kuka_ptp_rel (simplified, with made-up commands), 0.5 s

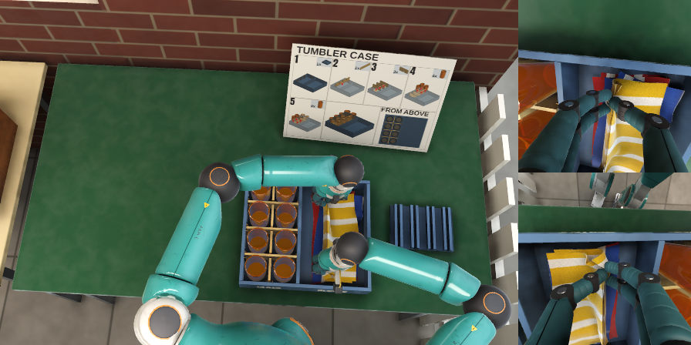R joints 97 50 -74 122 88 -80 -20, 364 -41 58, -6 12 -99, -39 91 14, 0, tips 0 -4 144, 12 7 146, -12 7 146. L joints 105 31 -78 74 -92 93 -3, 534 32 58, -5 14 -99, 37 -92 -15, 0, tips 0 15 144, 12 2 145, -12 2 146. Torso joints 425. Base. Camera 81 13 1461, 31 14 -94, 39 -92 -1

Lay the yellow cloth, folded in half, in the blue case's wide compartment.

R: PTP_REL {A1 -2.72, A2 -0.01, A3 -0.18, A4 -0.23, A5 -1.85, A6 3.42, A7 -0.99}
L: PTP_REL {A1 -0.58, A2 -1.54, A3 -1.58, A4 -2.07, A5 -0.50, A6 0.97, A7 -0.20}
